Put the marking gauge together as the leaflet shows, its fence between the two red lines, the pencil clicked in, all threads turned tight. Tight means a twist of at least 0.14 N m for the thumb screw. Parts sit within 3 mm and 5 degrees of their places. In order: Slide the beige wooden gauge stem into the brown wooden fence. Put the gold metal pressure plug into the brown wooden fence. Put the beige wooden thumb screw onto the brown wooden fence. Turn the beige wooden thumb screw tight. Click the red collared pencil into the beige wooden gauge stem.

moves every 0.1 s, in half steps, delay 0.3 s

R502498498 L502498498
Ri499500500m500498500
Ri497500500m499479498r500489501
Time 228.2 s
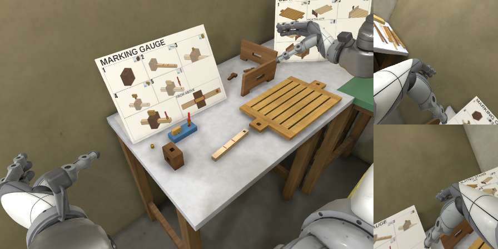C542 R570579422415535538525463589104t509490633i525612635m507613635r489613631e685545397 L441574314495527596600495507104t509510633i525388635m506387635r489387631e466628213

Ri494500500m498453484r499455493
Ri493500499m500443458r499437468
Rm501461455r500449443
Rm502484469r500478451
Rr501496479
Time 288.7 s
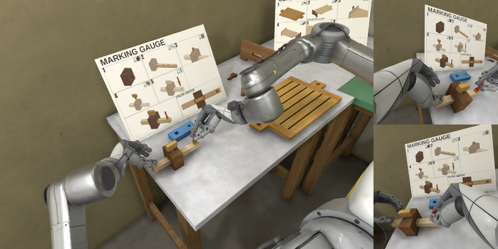C542 R500628378434571474464500593000t517541634i518558636m507547577r489543568e607583423 L466631361560570538554500416030t515472634i525427635m507426636r489426631e456637244

Rt501511496m500500497r500501497
R502496500t501511496m500500497r500501497
Rt501512496m500500497r500501497
Rt501512496m500500497
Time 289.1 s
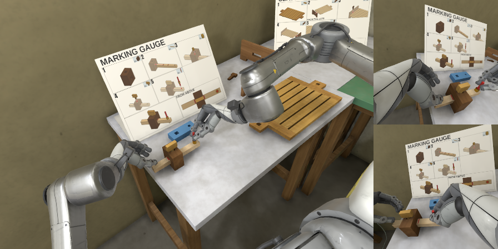C542 R500627377434571474464500593000t517541634i518558636m507547573r489544564e606582423 L466631361560570538554500416030t515472634i525427635m507426636r489426631e456637244

Rt501512496m500501497r500501498
Rt501512496
Rt501512496r500502499
R502502500t501512496m500501499
Rt501512496
R502502500t501512496
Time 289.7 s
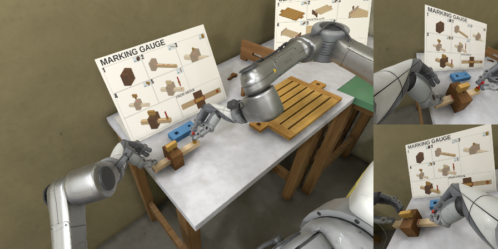C542 R500627377434571474464500593000t517540634i518558636m507548568r489545561e607582423 L466631361560570538554500416030t515472634i525427635m507426636r489426631e456637244

Rt501512496
Rt501512496
Rt501512496
Rt501512496
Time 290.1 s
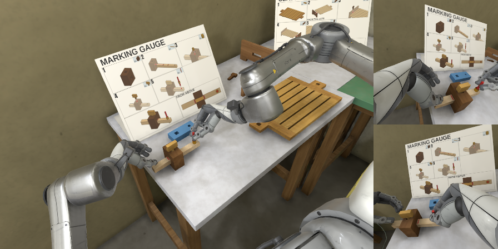C542 R500628378434571474464500593000t517541634i518558636m507549568r489547560e607583423 L466631361560570538554500416030t515472634i525427635m507426636r489426631e456637244

Rt501509498i502491497 L502496498
R504500499t500503499i500497499 L498486498
Rt500499500i500501500 L495472495t500502500i500498500m500498499r500498500
R502500498 L490454490t499505500i500494500m500495499r500495500
Ri500501500 L484438487t499508500i500491500m500492500r500492500
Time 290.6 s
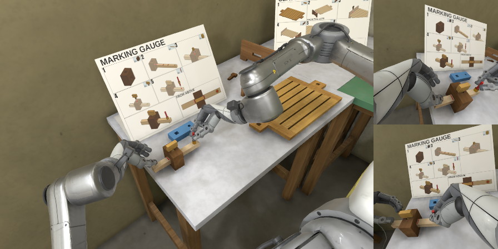C542 R500628378434571474464500593000t517540634i518559636m507549568r489547560e607583423 L466630361560570538554500416030t515472634i525427635m507426636r489426631e456637244

Rt500499500 L480422486t499508500i500492500m500492500r500492500
R504496501t500497500i500503500 L479414484
R508486501t499493499i499508499m500498503r500499503 L481416484
R512472502t500499500i500502500m500499503r500499505 L482426487
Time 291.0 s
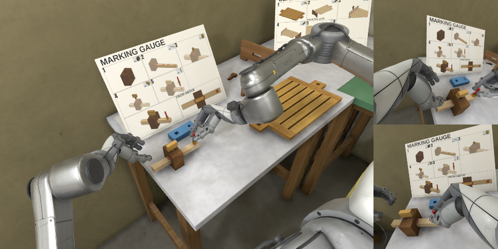C542 R500628378434571474464500593000t517539634i517560636m507549568r489547560e607583423 L462618358560570538554500416045t514480634i525418635m507418635r489418631e452629244

R517454505t499498500i499503500m500499508r500499506 L488444490e487474514
R521438506t499496500i499504500m500500505r500499506 L493464493
R527422509t499492500i499508499m500500503r500499505 L499480496
R529416509t498490500i499510500m500500502r500498504
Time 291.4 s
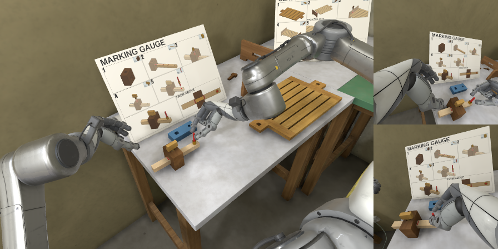C542 R503621379434571475464500593005t516534634i517565636m507547574r489545566e609579424 L457602355560571538554500416050t513482634i525416635m507416635r489416631e447620246

R529416507t498489500i500511500m500500502
R525426507t498489500i500511500m500500502
R519446506t499493500i500508500m500500502
R511464504t500497500m500500503
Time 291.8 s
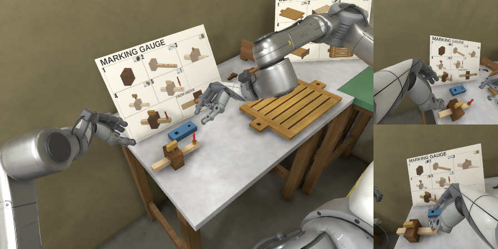C542 R508606380434570475464500593021t514524634i516576636m507547576r489543571e616567424 L457601355560570538554500416050t513482634i525416635m507416635r489416631e447619246

R506482501
hold
Rt500501500
hold
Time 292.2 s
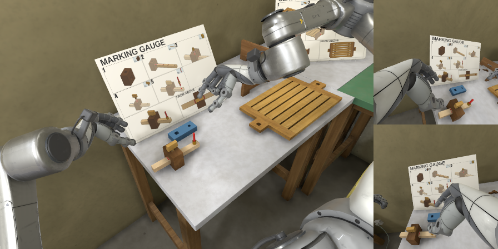C542 R510598381434571474464500593032t513517634i516584636m507547579r489543571e620562424 L457601355560570538554500416050t513482634i525416635m507416635r489416631e447619246

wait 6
L502498500
hold
hold
hold
hold
hold
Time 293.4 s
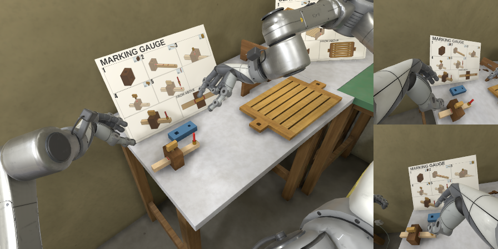C542 R510598381434571474464500593031t513518634i516584636m507547580r489543571e620563424 L457601355560570538554500416050t513482634i525416635m507416635r489416631e447619247

hold
hold
hold
hold
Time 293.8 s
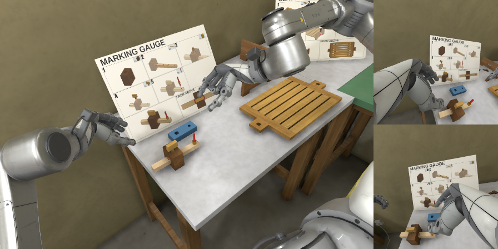C542 R510598381434571474464500593031t513518634i516584636m507547580r489543571e620563424 L457601355560570538554500416050t513482634i525416635m507416635r489416631e447619247

done
